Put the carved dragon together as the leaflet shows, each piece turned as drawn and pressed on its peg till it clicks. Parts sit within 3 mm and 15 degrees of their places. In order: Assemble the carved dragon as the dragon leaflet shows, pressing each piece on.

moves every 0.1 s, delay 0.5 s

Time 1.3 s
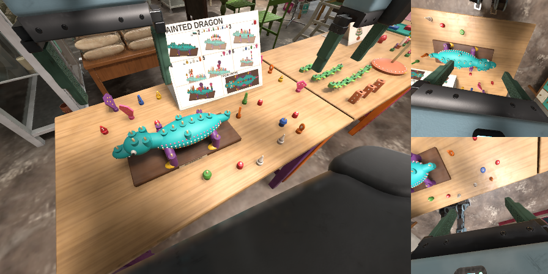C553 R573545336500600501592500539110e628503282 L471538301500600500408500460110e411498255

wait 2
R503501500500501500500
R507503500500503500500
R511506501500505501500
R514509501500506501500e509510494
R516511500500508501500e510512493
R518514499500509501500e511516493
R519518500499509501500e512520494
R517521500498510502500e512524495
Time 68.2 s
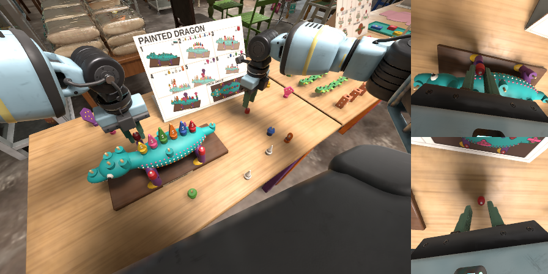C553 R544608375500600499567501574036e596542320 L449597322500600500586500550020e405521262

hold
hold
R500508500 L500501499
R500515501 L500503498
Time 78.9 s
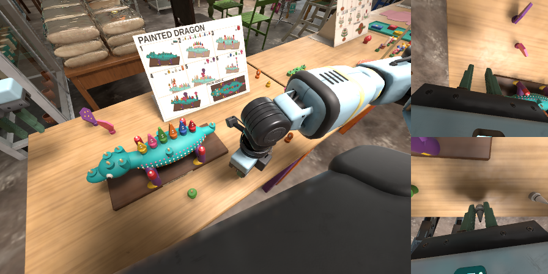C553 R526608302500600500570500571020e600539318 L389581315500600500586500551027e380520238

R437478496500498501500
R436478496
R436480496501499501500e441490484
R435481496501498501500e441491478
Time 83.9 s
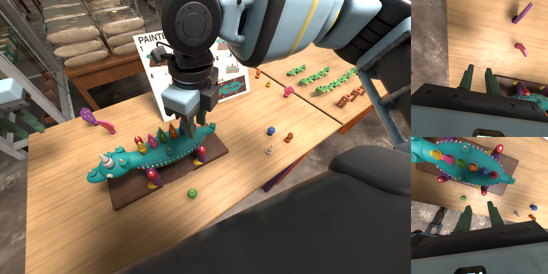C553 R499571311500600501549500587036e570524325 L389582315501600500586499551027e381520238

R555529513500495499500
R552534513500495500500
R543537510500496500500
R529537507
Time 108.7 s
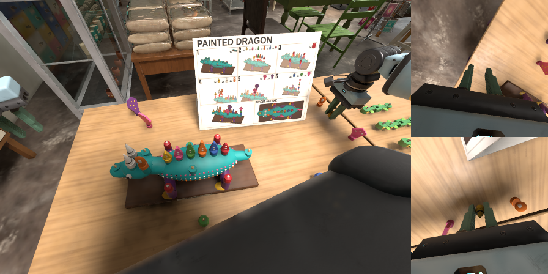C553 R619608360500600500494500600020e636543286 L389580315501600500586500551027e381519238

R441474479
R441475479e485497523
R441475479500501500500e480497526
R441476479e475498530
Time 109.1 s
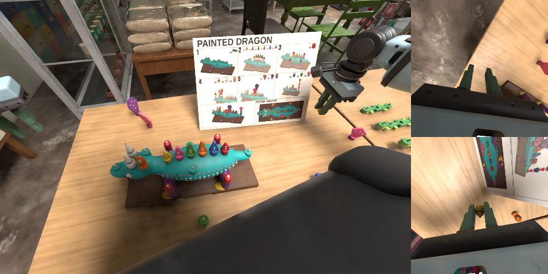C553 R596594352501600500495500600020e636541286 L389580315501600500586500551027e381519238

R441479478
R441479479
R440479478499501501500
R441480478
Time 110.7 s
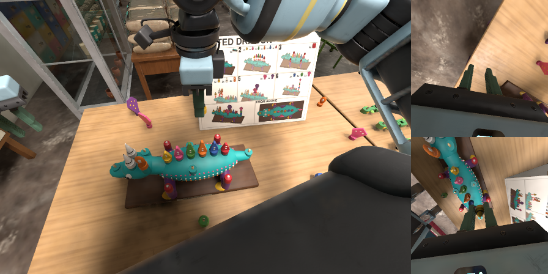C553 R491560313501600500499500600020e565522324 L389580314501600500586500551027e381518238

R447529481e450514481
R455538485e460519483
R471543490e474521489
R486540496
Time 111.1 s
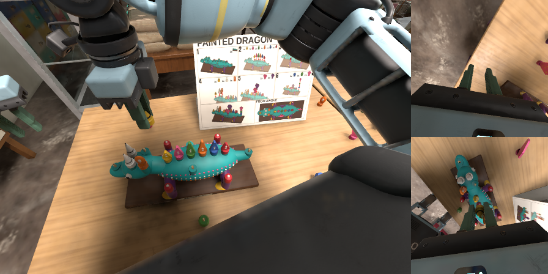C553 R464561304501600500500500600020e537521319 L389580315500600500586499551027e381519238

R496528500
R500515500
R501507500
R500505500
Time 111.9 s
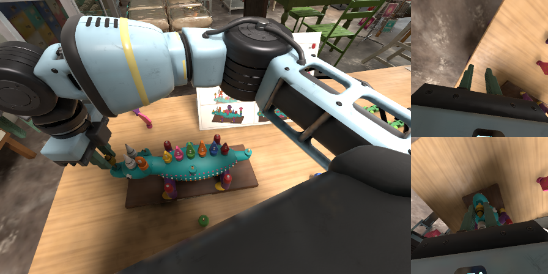C553 R444584296500600500501500600020e519532312 L389581315501600500586500551027e381519238

R500507500
R500510500
R500511500
R500513500
R500512500
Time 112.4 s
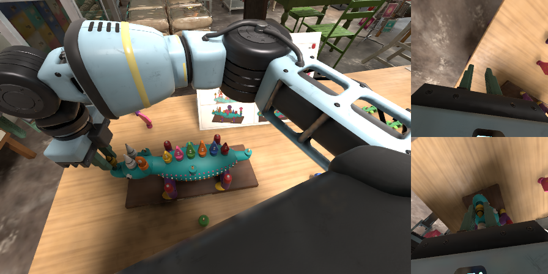C553 R444585296500600500500500600020e519533312 L389581315501600500586499551027e381519238

R500510500
hold
R500506500
R500503501
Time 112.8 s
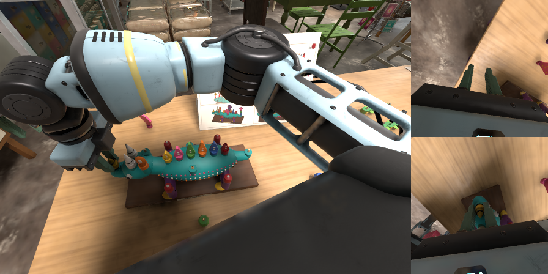C553 R443589296500600500500500600020e518536312 L389581315501600500586499551027e381519238

R500502501
hold
hold
R500500500
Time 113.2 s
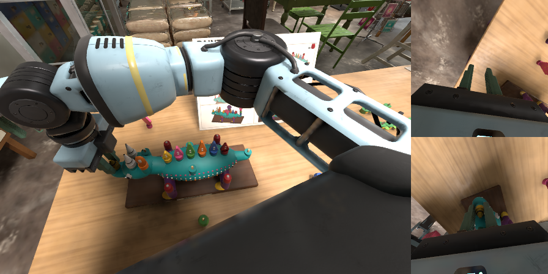C553 R443590296500600500500500600020e518536312 L389581315501600500586500551027e381519238

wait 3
R500500500500500500510
R500500500500500500507
hold
hold
R500495500500500500497
R501481501500501500500
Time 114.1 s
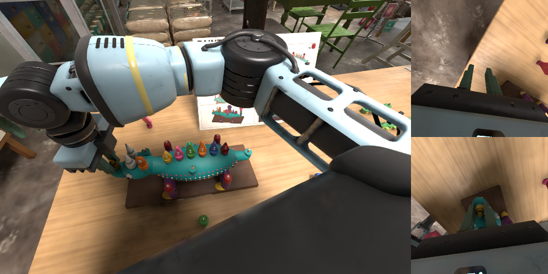C553 R443590296500600500500500600022e519536312 L389581315501600500586499551027e381519238

R505466503
R514453508500502500500
R526450514500504500500e524472510 Le500500500
R540455520499506499500
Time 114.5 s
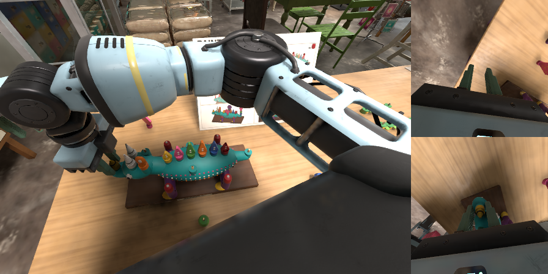C553 R444590296500600500500500600024e519536312 L389581315501600500586499551027e381519238

R549465524499507499500
R554475527500508500500
R557482528500509500500e556493515
R560488529500509499500e560486509
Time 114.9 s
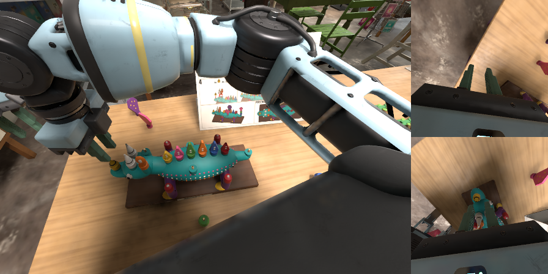C553 R450571300499600500504500600024e525526315 L389581315501600500586499551027e381519238

R560492529499509499500e562486504
R560495529499509499500
R561498530500509499500
R561501530500509499500
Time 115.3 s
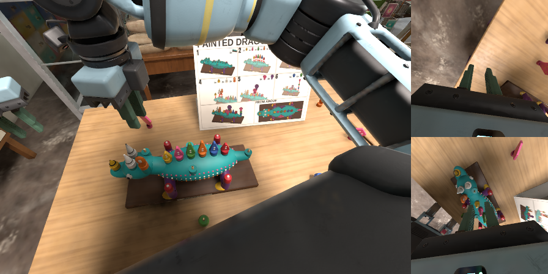C553 R472558311499600500516500599024e547521322 L389581315501600500586499551027e381519238

R561503530500509500500e556509491
R559504529500508500500e553507487
R559505529500508499500
R559508529500509499500
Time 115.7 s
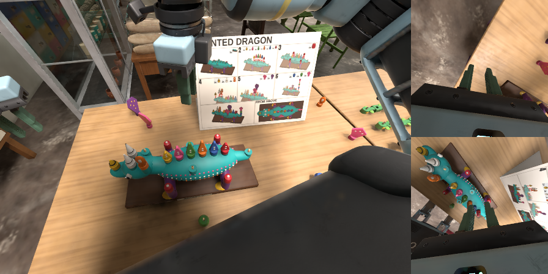C553 R499556323500600500529500596024e573519323 L389580315501600500586499551027e381519238

R560509529500509499500
R559510529500508500500
R559511529500509500500
R558512528500509499500e527507481
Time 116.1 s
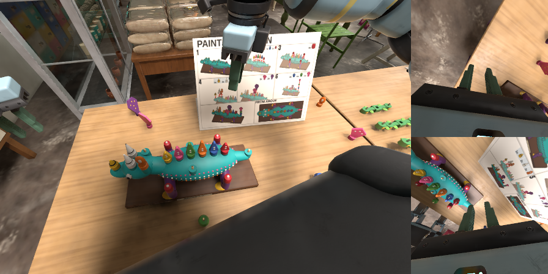C553 R525558336500600500541500591024e597524318 L389581315501600500586499551027e381519238

R559514529500509499500e524507482
R558514529501508499500e520509484
R558516528501508499500e516507486
R557518528500508500500
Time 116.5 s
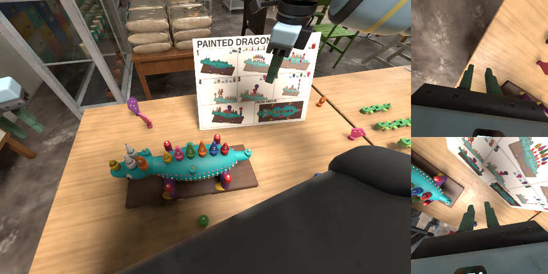C553 R548561347499600500551501586024e610529312 L389581315501600500586499551027e381519238

R556519528500509500500
R556521528501509499500
R556523529501508499500
R555526528501508499500
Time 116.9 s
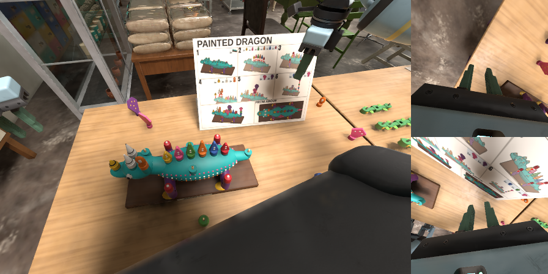C553 R577568361500600500563500577024e622533303 L389581315501600500586499551027e381519238

R552530527501508499500
R546535524501507500500
R534538518501505500500
R518538510
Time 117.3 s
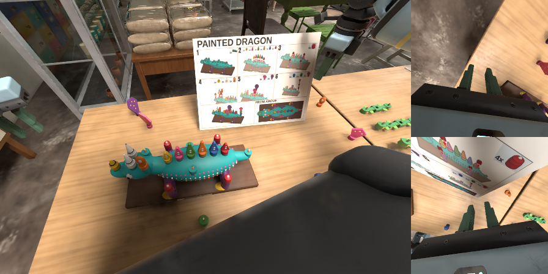C553 R602577373500600499573501569024e624536301 L389581315501600500586499551027e381519238

R506533505
R500522502
R499512501
R499506501
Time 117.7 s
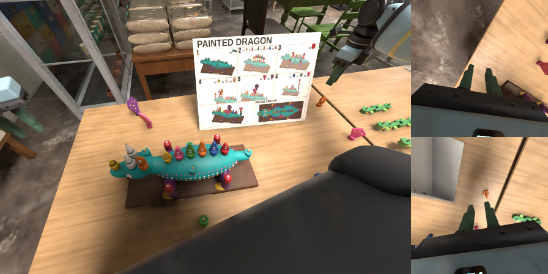C553 R622592383499600499580501561024e619540306 L389581315500600500586500551027e381519238

hold
hold
hold
R500511500
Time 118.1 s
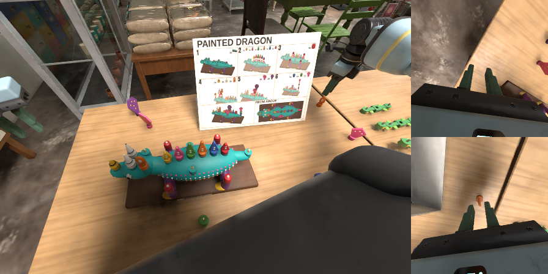C553 R624602384500600500580500560024e617543307 L389581315501600500586500551027e381519238

R499521500e498504501
R499525500
R500520500
R500514500
R500507500500500500476
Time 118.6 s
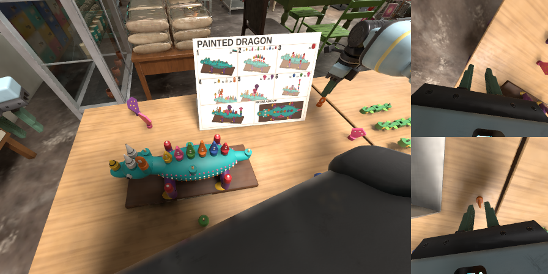C553 R623603384500600500580500560024e617545308 L389581315501600500586499551027e381519238

R499503500
hold
hold
R501498500
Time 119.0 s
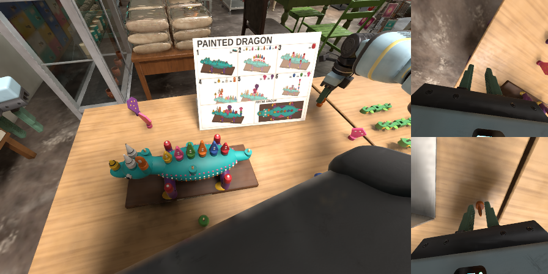C553 R623613384500600500580500560024e616547308 L389581315501600500586500551027e381519238

R501486500
R499471500
R495455498500499500500
R490445495500498500500
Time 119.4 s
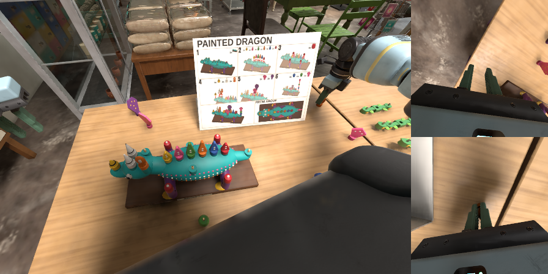C553 R623614384500600500580500560006e616547308 L389581315501600500586499551027e381519238

R480445490500496500500
R469449485499494500500e511482490
R460457481499492500500
R454465477499491500500
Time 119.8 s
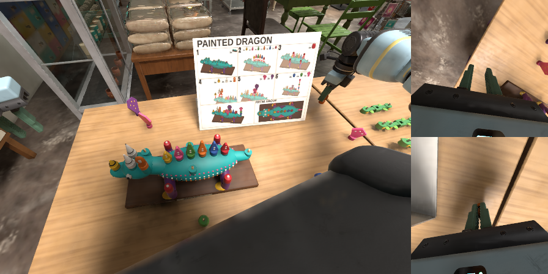C553 R623605384500600500580500561006e618543307 L389581315501600500586500551027e381519238

R448471475499490500500
R446476474499490501500
R444480473499490501500
R444484472499489501500e493494505
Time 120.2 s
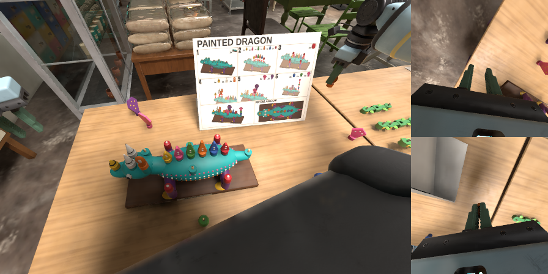C553 R613582379500600501575499566006e623536302 L389581315501600500586499551027e381519238

R443487472499489501500e491493508
R443490472499489501500e487493511
R442492472499489500500
R441494472499489500500
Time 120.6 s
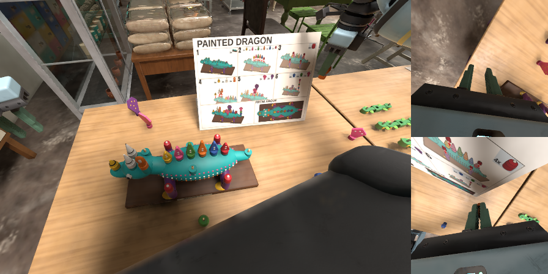C553 R591570368501600501564499576006e623534302 L389581315501600500586500551027e381519238

R441495471499489501500
R441497471499488501500e471492519
R442499471499488501500e468491519
R442499472500489500500e464491519
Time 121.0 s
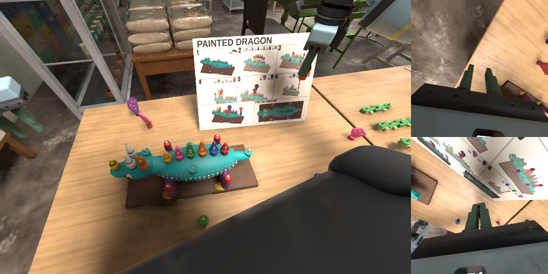C553 R566564356501600501551499586006e618531306 L389581315500600500586500551027e381519238

R443500472500489500500
R443502472499489501500
R443503471499489501500
R442504471500489501500e450493512
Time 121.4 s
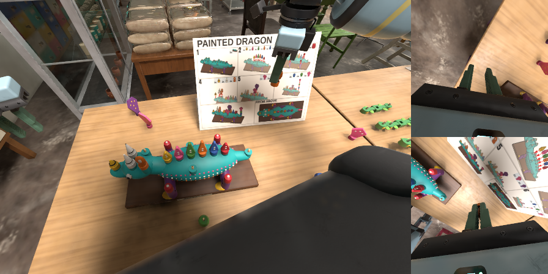C553 R544562345501600500538499593006e610529312 L389580315500600500586500551027e381519238

R443505472500489500500
R443506472500489500500
R443508472500489501500
R444510472500489501500e444501498
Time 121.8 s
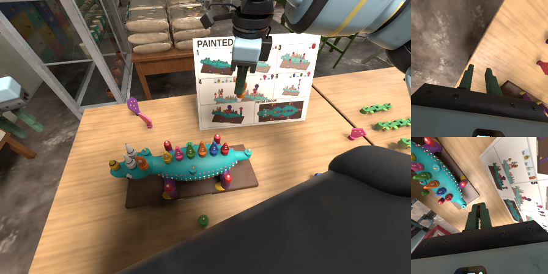C553 R516562331501600500519500598006e586526322 L389581315500600500586500551027e381519238

R444513472500489501500e445501494
R447515474500490501500e447504491
R459518480500492501500e459507492
R471520486500494501500
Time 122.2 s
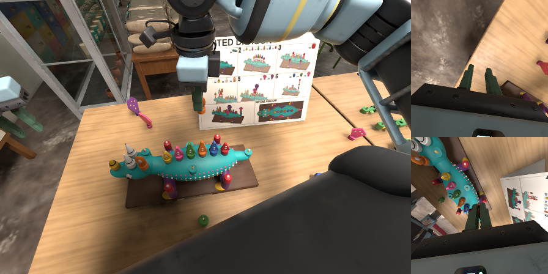C553 R494564320501600500505500600006e568524325 L389580315500600500586500551027e381519238

R485516493
R496509498
R501506501
R501504501
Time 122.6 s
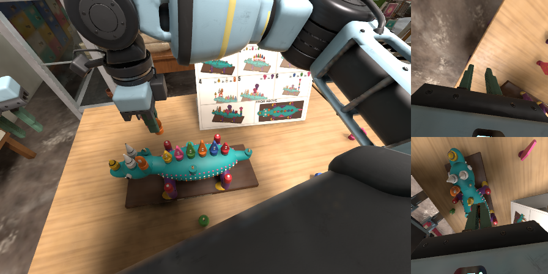C553 R470569308501600500489500599006e544525322 L389580315501600500586500551027e381519238

R500502500
hold
hold
hold
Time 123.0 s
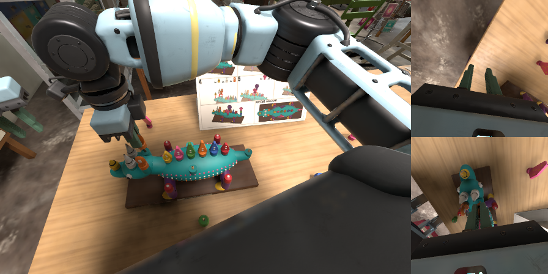C553 R461576304500600500483500599006e536529321 L389581315501600500586500551027e381519238

R499502500
R498504500500501500500
R499505500
R500505500
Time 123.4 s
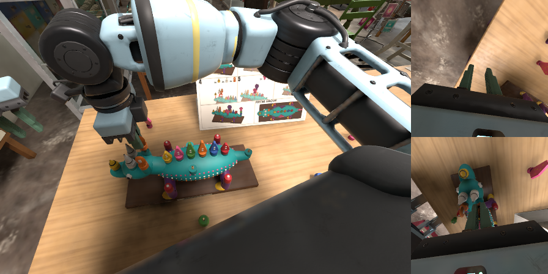C553 R462577304500600500484500599006e536529321 L389580315501600500586499551027e381519238

R500506500
R500509500
R500511500
R500512500
R500510500
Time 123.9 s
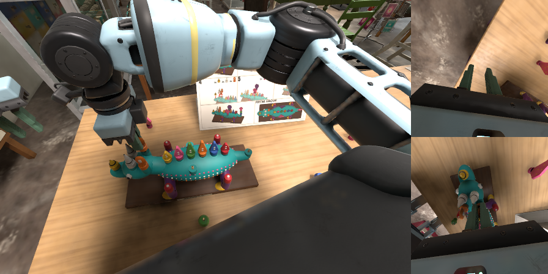C553 R461579304500600500484500599006e536530321 L389580315501600500586499551027e381519238

R500509500
R500506500500500499500
R500502500
R500501500
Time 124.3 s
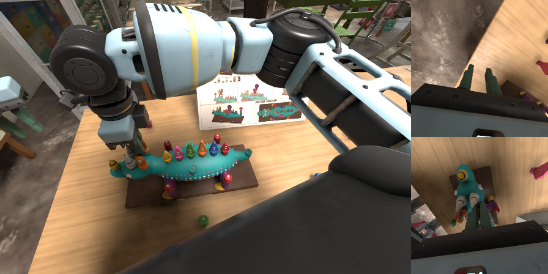C553 R461582304500600500484500599006e536532321 L389580315501600500586499551027e381519238

hold
hold
hold
R500501500500500500512 L506501504500509501500
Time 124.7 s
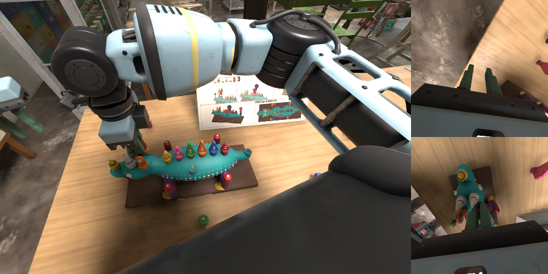C553 R461582304500600500485500599006e536532321 L389581315500600500586500551027e381519238

L512502508500518501500
L519503512499527502500
L524504515499534502500
L526504517500537503500
L526504517501538503500
